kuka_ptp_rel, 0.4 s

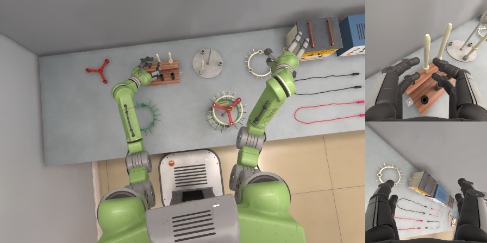R joints 20 5 49 101 38 -131 71, 561 -416 397, 66 -42 -62, 34 -57 75, 126, tips 18 -74 147, 18 74 147, -18 74 147, -18 -74 147. L joints 7 -1 32 75 63 -79 63, 658 114 140, 64 -53 -56, -64 -77 0, 25, tips 18 20 147, 18 -21 147, -18 -20 147, -18 21 146. Torso joints 741. Base. Camera 235 -2 1345, 11 1 -99, -11 -99 -2

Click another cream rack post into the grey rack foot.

L: PTP_REL {A1 -2.90, A2 5.19, A3 -3.65, A4 -5.80, A5 -2.52, A6 6.28, A7 -2.90}
